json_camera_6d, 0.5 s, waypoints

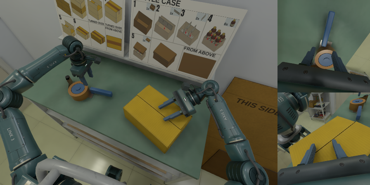R 110 88 614, -83 49 28, -27 -78 56, 50. L -266 -69 736, 0 58 81, -27 78 -56, 50. Base. Camera 679, -1 -57 -82
{"right": {"position": [0.110, 0.088, 0.614], "rotation": [-0.489, -0.385, -0.782, -0.275, -0.783, 0.558], "gripper": 0.050}, "left": {"position": [-0.266, -0.069, 0.736], "rotation": [0.962, 0.219, -0.163, -0.273, 0.781, -0.562], "gripper": 0.050}, "base": [0.000, 0.000, 0.000]}

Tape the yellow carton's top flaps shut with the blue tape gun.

{"right": {"position": [0.110, 0.089, 0.617], "rotation": [-0.496, -0.388, -0.776, -0.272, -0.780, 0.564], "gripper": 0.050}, "left": {"position": [-0.266, -0.060, 0.749], "rotation": [0.962, 0.221, -0.163, -0.275, 0.781, -0.560], "gripper": 0.050}, "base": [-0.001, 0.000, 0.000]}
